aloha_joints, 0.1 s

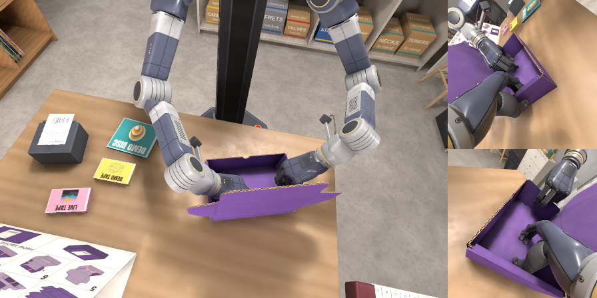R joints 16 50 -44 57 68 -87 -75, 536 -61 777, 1 0 -100, -10 99 0, 41, tips 16 18 124, 24 75 125, 6 72 124, -10 43 58, -21 41 52. L joints 43 48 -66 83 72 -76 -63, 509 120 804, 16 0 -99, -9 100 -1, 10, tips 15 -39 123, 23 -64 124, 6 -63 124, -10 -43 56, -22 -42 51. Torso joints 517. Base. Camera 786 -120 1475, -50 6 -86, 3 100 5
[0.752, 0.835, -1.159, 1.452, 1.265, -1.325, -1.093, 0.10, 0.015, -0.039, 0.123, 0.023, -0.064, 0.124, 0.006, -0.063, 0.124, -0.010, -0.043, 0.056, -0.022, -0.042, 0.051, 0.278, 0.867, -0.762, 1.001, 1.179, -1.514, -1.306, 0.42, 0.016, 0.018, 0.124, 0.024, 0.075, 0.125, 0.006, 0.072, 0.124, -0.010, 0.043, 0.058, -0.021, 0.041, 0.052, 0.517, 0.000, 0.000, 0.000]

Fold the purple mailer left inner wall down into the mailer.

[0.774, 0.800, -1.123, 1.416, 1.341, -1.319, -1.170, 0.00, 0.018, -0.068, 0.108, 0.022, -0.052, 0.120, 0.006, -0.047, 0.117, -0.011, -0.044, 0.056, -0.022, -0.042, 0.051, 0.276, 0.850, -0.764, 0.968, 1.178, -1.491, -1.341, 0.27, 0.015, 0.025, 0.124, 0.023, 0.071, 0.125, 0.006, 0.072, 0.124, -0.010, 0.042, 0.059, -0.021, 0.040, 0.053, 0.516, 0.000, 0.000, 0.000]
